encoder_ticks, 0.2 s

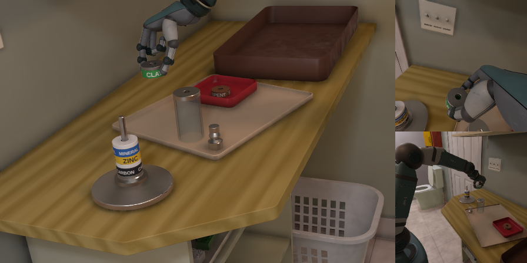R joints -3 18 95 22 42, 694 67 193, 23 41 -88, 87 -49 0, 25, tips 15 18 124, 14 72 125, 7 44 63. Torso joints 530. Base. Camera 374 1159 565, 20 -89 -42, -98 -17 -10
2014,2254,3128,2295,2522,25,15,18,124,14,72,125,7,44,63,530,0,0,2048

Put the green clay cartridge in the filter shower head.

1961,2284,3082,2310,2526,10,16,34,121,16,57,122,7,45,63,530,0,0,2048
